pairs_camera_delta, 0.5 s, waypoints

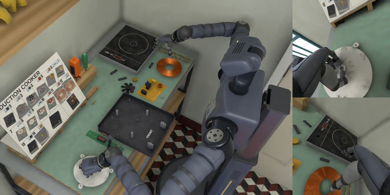R 95 -266 1852, -8 61 79, -78 -53 32, 96, tips 15 -12 123, 21 106 124, 4 106 125, -13 107 122, -28 104 102. L -254 340 1483, -8 61 79, 100 5 7, 9, tips 18 -30 107, 18 -62 108, 7 -45 63, -10 -43 56, -22 -42 51. Base. Camera 2253, 8 -61 -79

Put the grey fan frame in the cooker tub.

R: position x=+0 y=+0 z=+0 thumb thumb_x=+0 thumb_y=+0 thumb_z=+0 | L: position x=-3 y=+8 z=+9 rotation rx=+6.8 ry=+5.5 rz=+0.4 grip=-9 thumb thumb_x=+0 thumb_y=-10 thumb_z=-5 index index_x=+2 index_y=+11 index_z=-6 middle middle_x=+0 middle_y=+0 middle_z=+0 ring ring_x=+0 ring_y=+0 ring_z=+0 little little_x=+1 little_y=+0 little_z=+0 | base forward=+0 left=+0 turn_left=+0.0
